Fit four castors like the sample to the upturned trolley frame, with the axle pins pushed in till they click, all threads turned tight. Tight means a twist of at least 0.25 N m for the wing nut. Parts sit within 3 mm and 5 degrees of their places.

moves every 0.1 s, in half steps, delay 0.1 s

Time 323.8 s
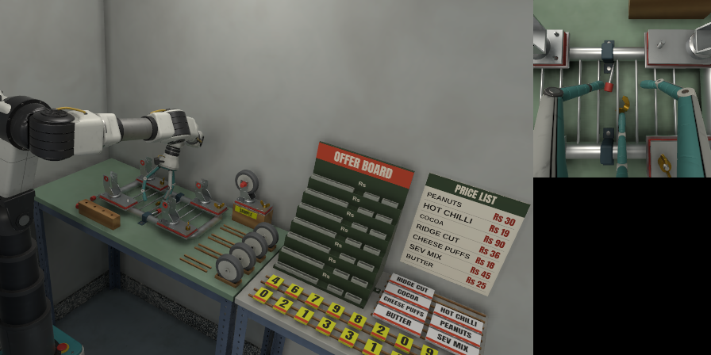C527 R420738638481592466446519582079t500454699i540523699m460523699e442632581

hold
hold
hold
hold
hold
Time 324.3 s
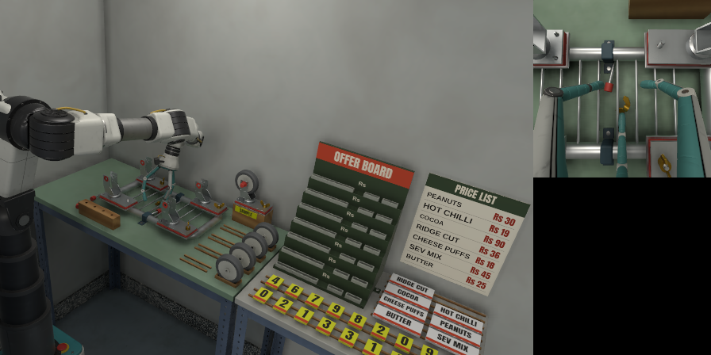C527 R420738638481592466446519582079t500454699i540523699m460523699e442632581

hold
hold
hold
hold
hold
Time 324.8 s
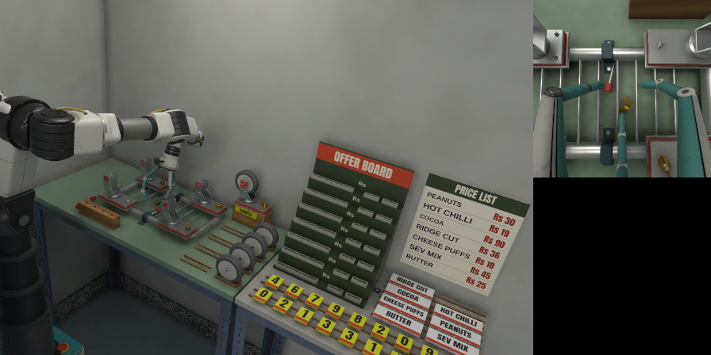C527 R420738638481592466446519582079t500454699i540523699m460523699e442632581

hold
hold
hold
hold
hold
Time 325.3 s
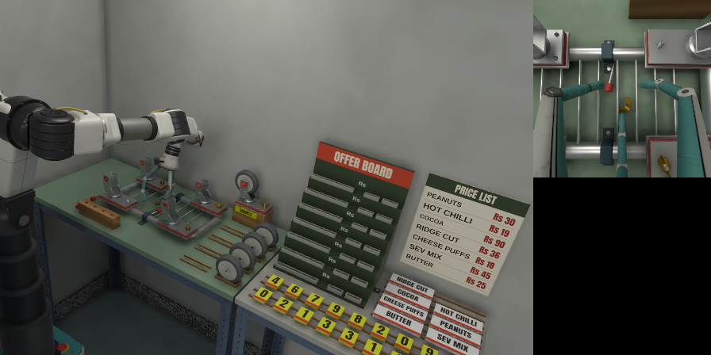C527 R420738638481592466446519582079t500454699i540523699m460523699e442632581

hold
hold
hold
hold
hold
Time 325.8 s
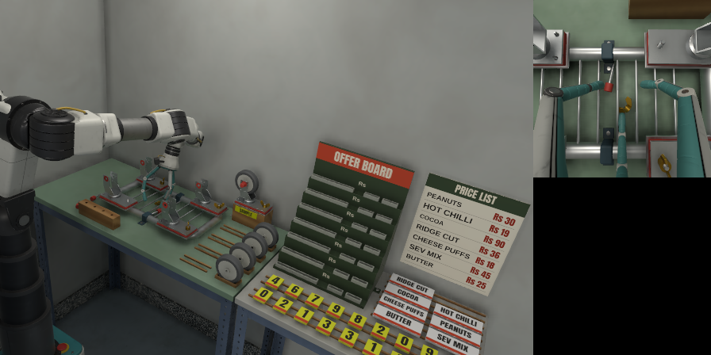C527 R420738638481592466446519582079t500454699i540523699m460523699e442632581

hold
hold
hold
hold
hold
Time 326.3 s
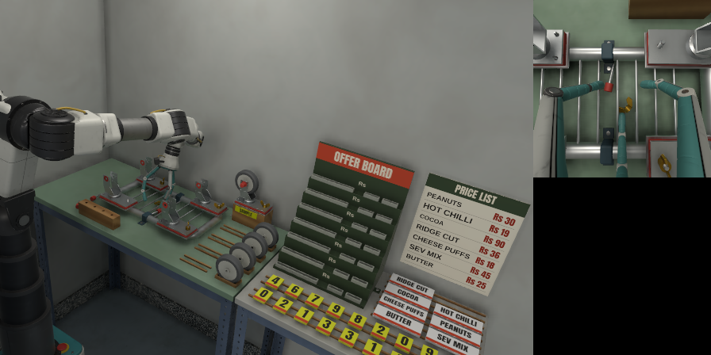C527 R420738638481592466446519582079t500454699i540523699m460523699e442632581

hold
hold
hold
hold
hold
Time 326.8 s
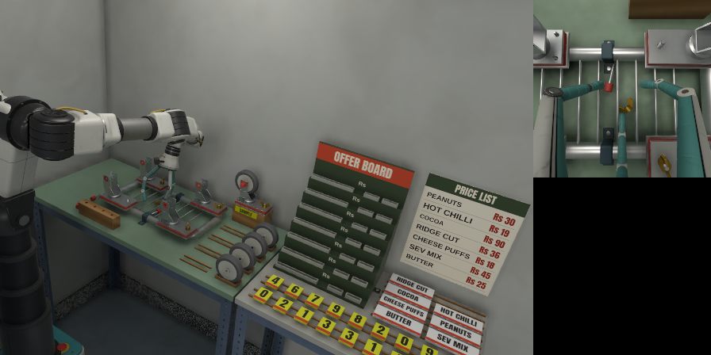C527 R420738638481592466446519582079t500454699i540523699m460523699e442632581

hold
hold
hold
hold
hold
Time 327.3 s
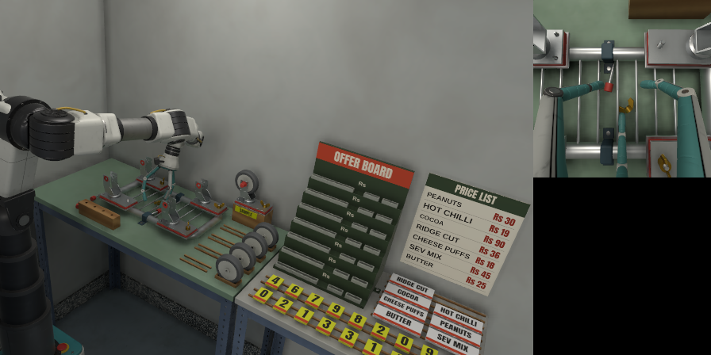C527 R420738638481592466446519582079t500454699i540523699m460523699e442632581

hold
hold
hold
hold
hold
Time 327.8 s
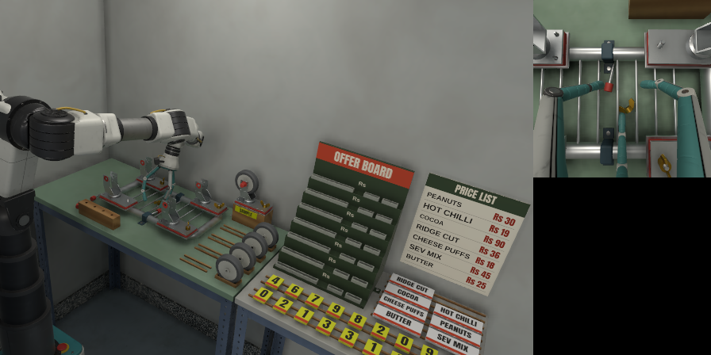C527 R420738638481592466446519582079t500454699i540523699m460523699e442632581

hold
hold
R493498502
R489498507
R485498509
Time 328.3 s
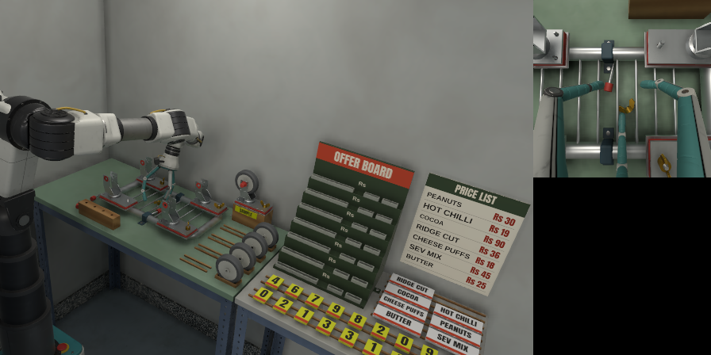C527 R420738638481592466446519582079t500454699i540523699m460523699e442632581

R485498509
R486496505
R488496503
R490496500
R494498498
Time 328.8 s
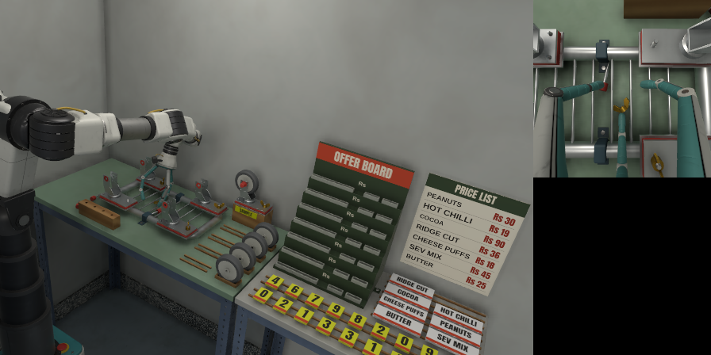C527 R418738639481592466446519582079t500454699i540523699m460523699e440633583

R498498496
R501498493
R502498491
R503498490
R503496490
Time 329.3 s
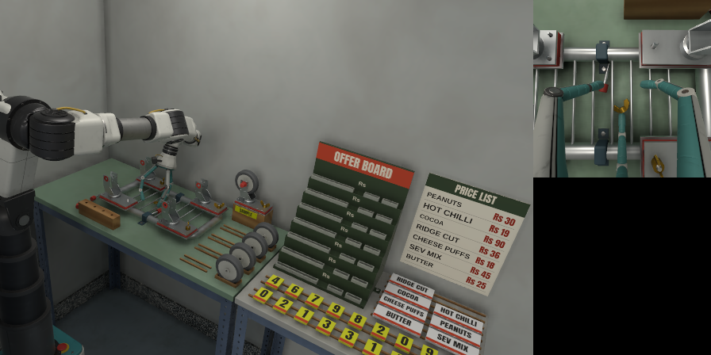C527 R418738639481592466446519582079t500454699i540523699m460523699e440632582

R502496491
hold
R498498496
R498494499
R498488503
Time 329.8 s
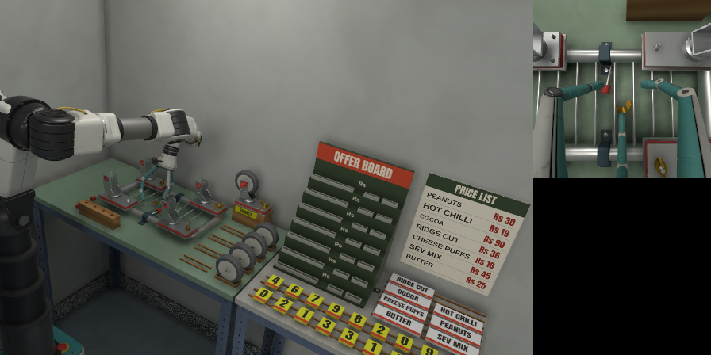C527 R418738637481592466446519582079t500454699i540523699m460523699e442632581

R498476506
R498466509
R499460507
R499460507
R498470503
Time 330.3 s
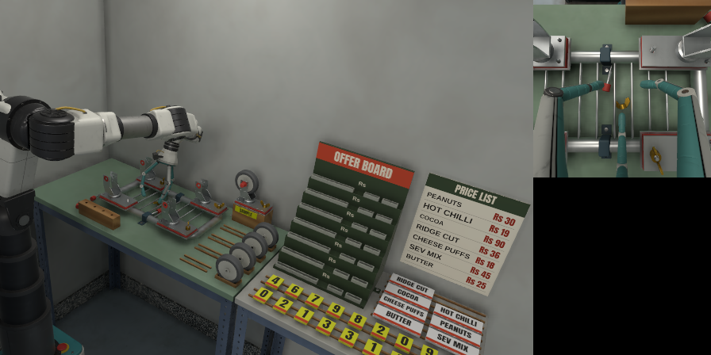C527 R419732639481592466446519582079t500454699i540523699m460523699e442629582

hold
hold
hold
hold
R497498500509460502500t500505500i495497500m505497500e494486505
R496500502516422505500t500511500i490495500m510495500
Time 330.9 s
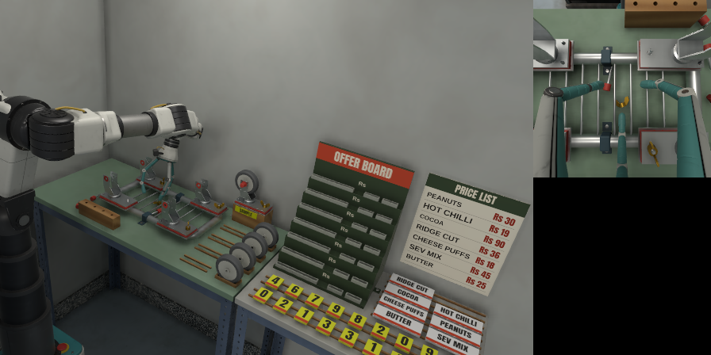C527 R419730639481592466446519582079t500454699i540523699m460523699e442627582

R495500504519390508500t500512500i490494500m510494500
R495502504518382506500t500511500i490494500m510494500
R495502504512378504500t500511500i490494500m510494500
R495502504508378503500t500511500i490494500m510494500
R495502504499376502500t500511500i490494500m510494500
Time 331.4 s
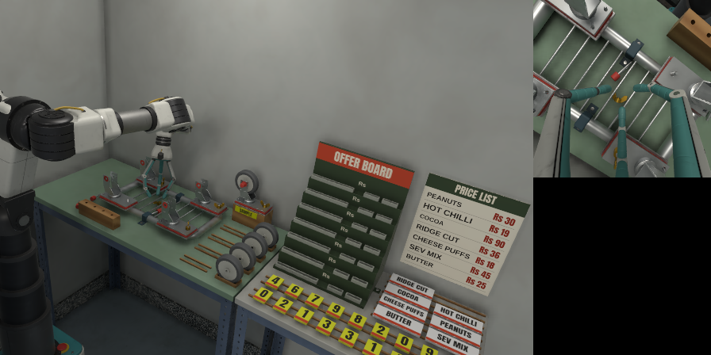C527 R420731640500596471405509529045t500472699i525514699m475514699e440622584

R495502504494378501500t500501500i497498499m503498499
R495504504487378497500t500506498i491495497m508495497
R495504504482380496500t500504500i497498500m503498500e474500518
R495504504475380496500t500502500i498499500m502499500
R495504504469382494500t500498502i502501502m498502502
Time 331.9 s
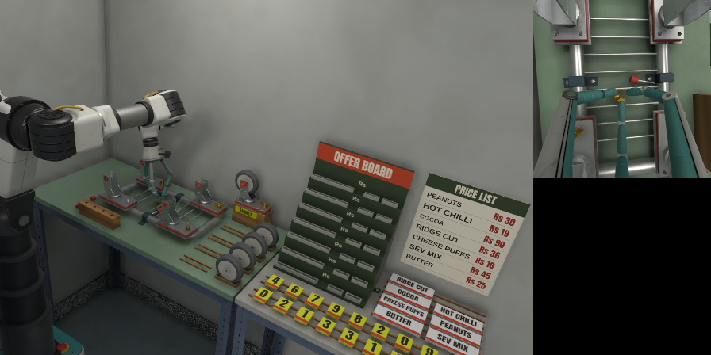C527 R421732642524594477418507443018t500484698i513507698m487507698e435619587

R495504504463382492500t500500501i499500500m501500500
R495504504460384489500t500505498i494497498m506497498e464510520
R495504504454386487500t500502499i498499500m501499500
R496506502453396489500t500504499i495497499m504497499
R496504502465426490500t500499501i501501501m499500501
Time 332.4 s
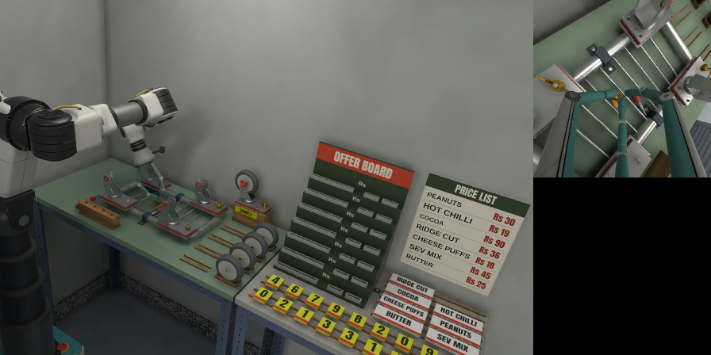C527 R422733643547587484491487401013t500486698i510506698m489506698e428620592

Rt500498501i504502501m497502501
hold
R498496499498498499500
R498498499
hold
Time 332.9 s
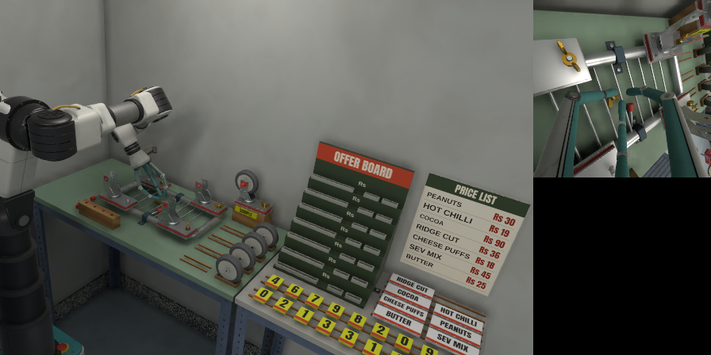C527 R422733644555583488522472407019t500484699i514508699m486508699e424620594

R498502499e505512496
R498510496503502500500e509522495
R498518496e511530493
R498522499e508534493
R498524499
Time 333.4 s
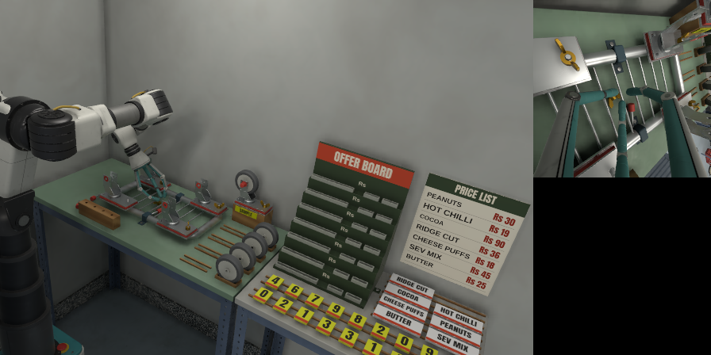C527 R422735643555583488521472406019t500484699i514508699m486508699e425623593

R498526499
R498520499
R497512500
R497504500
hold
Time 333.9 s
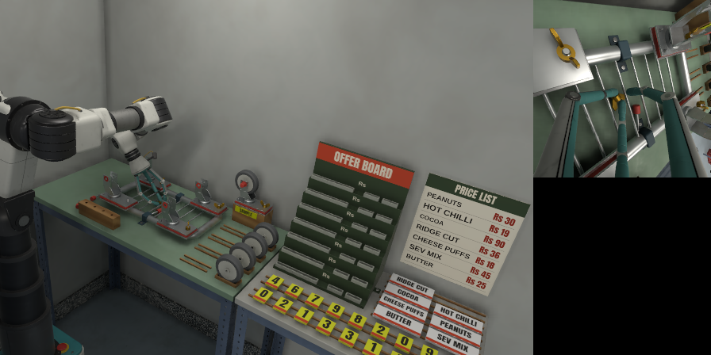C527 R422740643555582488521472406019t500484699i514508699m486508699e424628593

Rt500504500i496498500m503498500
hold
Rt500504500i496498500m503498500
Rt500503500i497498500m503498500
Rt500503499i496498499m504497499
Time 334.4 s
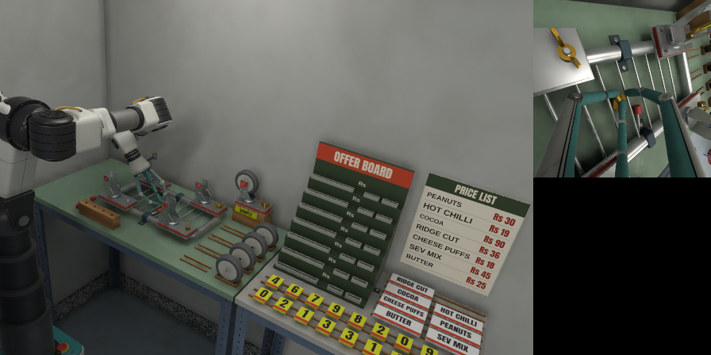C527 R422740644555583488521472406012t500488699i510506699m489506699e424628593

Rt500507497i491495496m509494496
Rm509494496
Ri494496497
Rt500506498i497498499m508492496
Rm508491496
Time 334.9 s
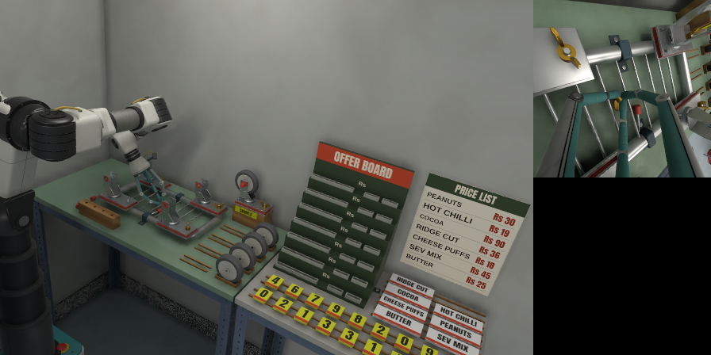C527 R422740644555583488521472406003t500491698i503501696m492507699e424628593

Ri498499500m507491497
hold
hold
R496490499506504499500
R492484501510508500500i497500499m507490496
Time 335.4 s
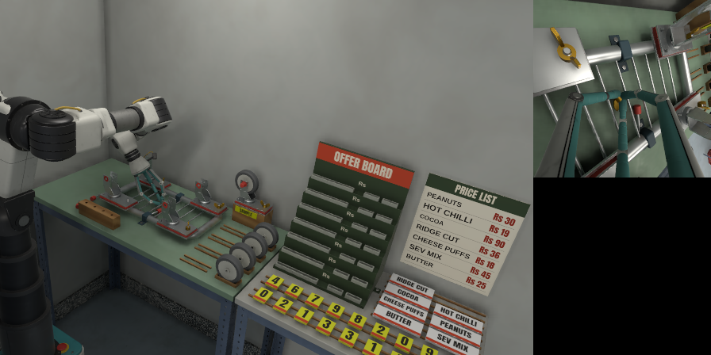C527 R422740644555583488521472406003t500491698i502501697m491507699e424628593

R489478501513512503500
R489476501513512503500
R490474500510512503500
R493468499506510502500t500504499i502501500m504493497
R496462499i502501501
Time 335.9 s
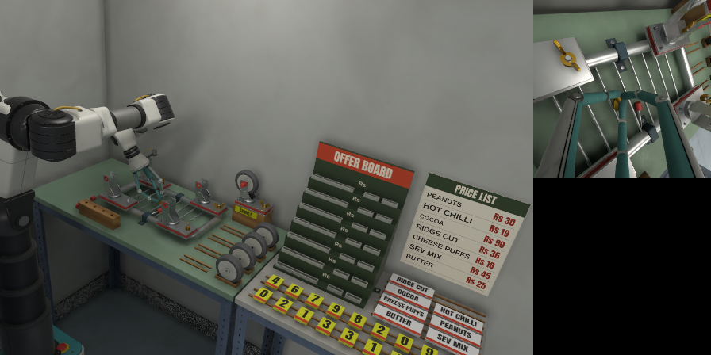C527 R421737644553584491514480403003t500490698i502502696m491506699e427625592

R497456500m505492497
R497454500t500503500i502500501m504496499
R497456500t500503499
R497468498
hold
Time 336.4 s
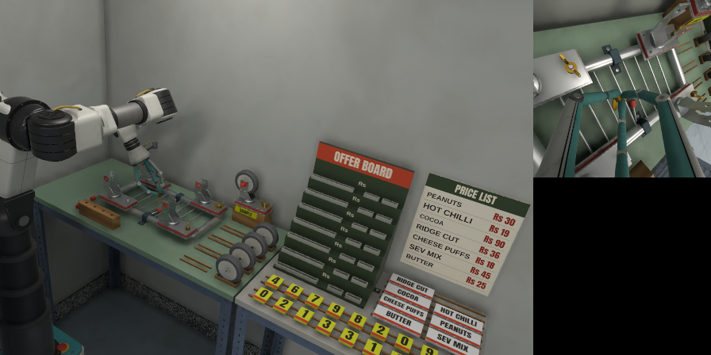C527 R420728644552585490512482402005t500489699i504502698m490506699e429619591

hold
hold
hold
R495498468498496499500
R493496434496492499500
R491496391493488499500
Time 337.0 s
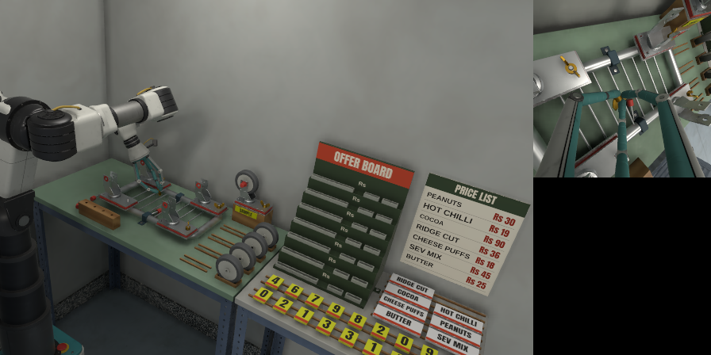C527 R420726643552585490512481403005t500490699i505502698m490506699e429618591

R489496365490486503500
R490496347488486503500
R489496345488484503500m505495498
R488504349488486503500t500504499i499499499m506494497e540484468
R489514362489486501500t500505499i498499499m507493497e531494476
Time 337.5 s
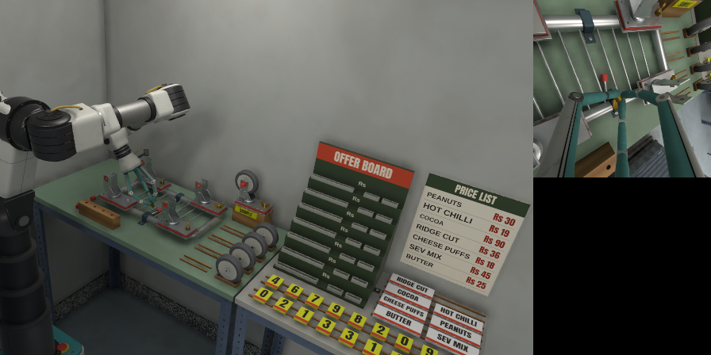C527 R419726616552585491522476406005t500490699i505502698m490506699e441612583

R490536393490490500500t500504499m506494497
R491556427492492501500i501501501m504495498
R494570462t500503499e503560500
R495568484e509574492
R496548495e511562489
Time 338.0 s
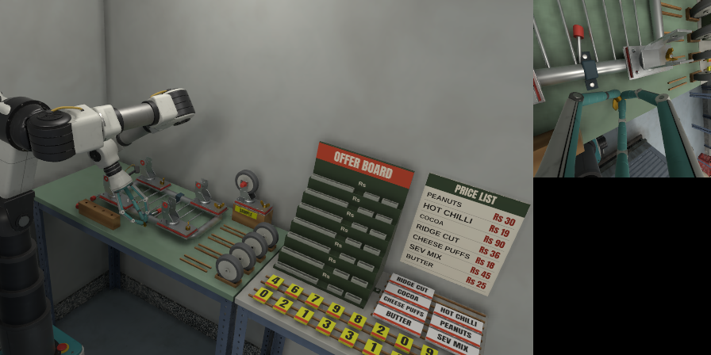C527 R417734595552585490530470409005t500489699i504502698m490506699e444616581

hold
hold
hold
Rm502496499
Rt500501500m501499500
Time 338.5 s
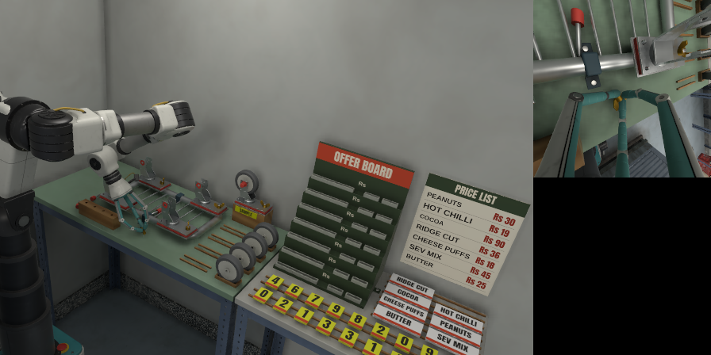C527 R417741594552585489530470410005t500490699i504502698m491506699e445624580

Rt500499500m499500500
Rt500498500i501501500m499500500
Rt500498500i502501500m498500500
Rt500497500i503502500m498501500
R498498499t500496500i504502500m496502500
Ri506504501m498501500
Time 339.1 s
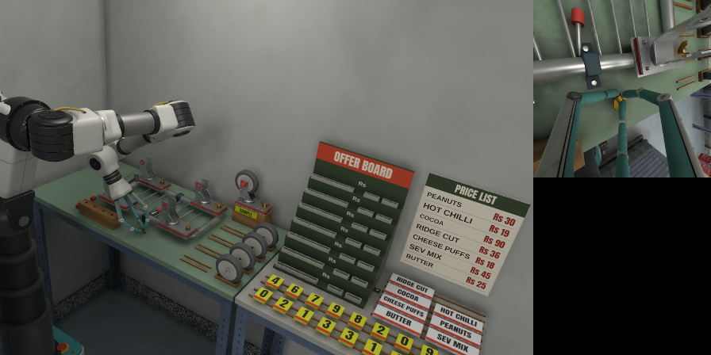C527 R417741594552585489530470410012t500486699i507504698m488508699e445624580

Ri506503501m498500500
hold
Ri503501501
Rt500499500
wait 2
R497466500
R498434499503504502500t500502500i498499500m502499500
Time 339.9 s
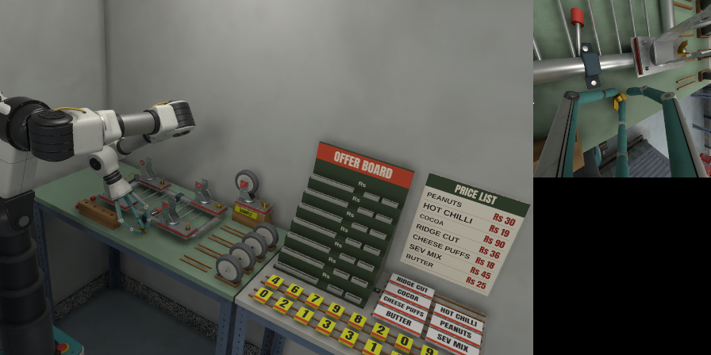C527 R417741594552585489530470410021t500483699i514508699m485508699e445624580

R502414501515520519500t500504500i496498500m504498500
R504420501528540539500t500504500i496498500m504498500
R512448501536564561500t500504500i496498500m504498500
R514480501537578572500t500504500i496498500m504498500
R512516501529570563500t500504500i496498500m504498500
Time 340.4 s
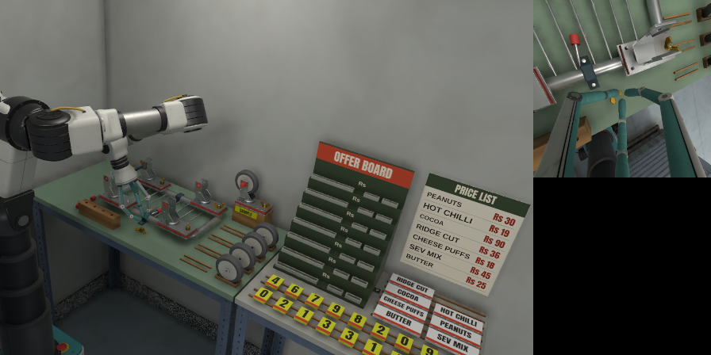C527 R416728595534594492516486402011t500488699i510506699m490506699e460615564

R506538502519550548500t500504500i496498500m504497500
R500536503509528525500t500504500i496498500m504497500e524532440
Rt500504500i496498500m504497500e508514476
Rt500505500
Rt500504499i494497498m506497498
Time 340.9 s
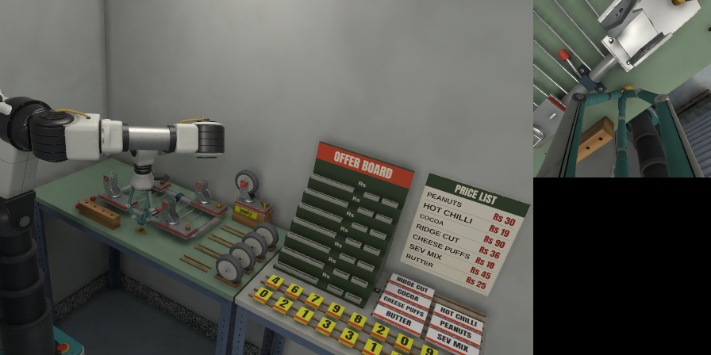C527 R417733595501600500483500401000t500493699i506503700m494503700e473621540

R496498499t500505498i492495497m508496497
Rt500505498m508495497
R498504499500498500500
R498512499500496500500
R497520500500496500500
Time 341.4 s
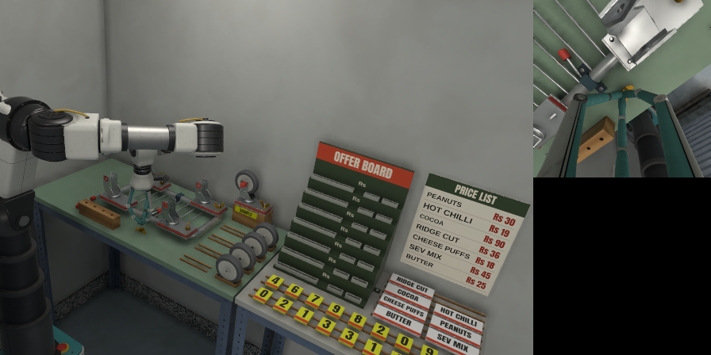C527 R416734596500600500483500401000t500494700i505503700m495503700e473621541

R496522499500496500500
R497520500
R498518499
R499512502
R498506503
